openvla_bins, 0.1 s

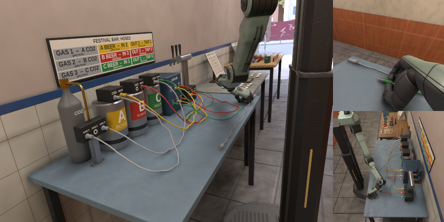R 575 -60 1674, 35 72 60, 86 1 -51, 0, tips 23 41 127, 25 69 129, 8 52 86, -13 48 76. Base. Camera 1309, -9 -95 -31

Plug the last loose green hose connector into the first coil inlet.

128 128 128 128 128 128 0 128 129 128 128 128 128 128 128 127 128 128 128 128 128 128
